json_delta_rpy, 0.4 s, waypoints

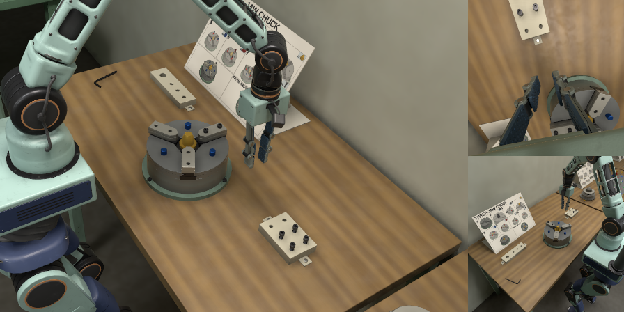R 463 -186 162, 0 0 -100, -100 1 0, 27. Base. Camera -210 -955 1049, 47 59 -66, 82 -56 8

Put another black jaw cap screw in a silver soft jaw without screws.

{"arm": {"position": {"x": -9.3, "y": -85.4, "z": -15.3}, "rotation": {"roll": -0.4, "pitch": 0.1, "yaw": 47.5}}, "base": {"forward": -0.1, "left": 0.1, "turn_left": 0.0}}
